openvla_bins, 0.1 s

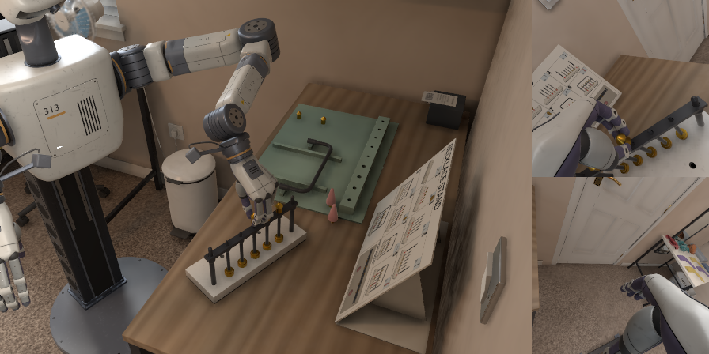R -432 174 838, 0 78 62, 39 57 -72, 96, tips 15 -12 123, 21 106 124, 4 106 125, -13 107 122, -28 104 102. L -27 90 1076, 1 78 62, -68 -45 58, 8, tips 15 -36 124, 23 -59 125, 7 -59 125, -10 -42 59, -21 -41 54. Base. Camera 897, -1 -78 -62

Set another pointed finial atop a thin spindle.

128 128 128 128 128 128 255 128 128 128 128 128 128 128 128 128 128 128 128 128 128 128 128 129 129 128 128 128 0 128 128 128 128 128 128 128 128 128 128 128 128 128 128 128 128 128 128
